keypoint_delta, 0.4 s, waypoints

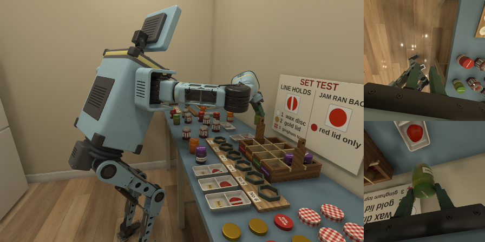R 431 299 1021, 49 87 8, -16 0 99, 46. L -272 236 1446, -1 100 0, 100 1 -1, 22. Base. Camera 460, 0 32 95, 100 1 0

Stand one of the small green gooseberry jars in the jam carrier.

R527479377474499460523499438 L500500500 B500500500
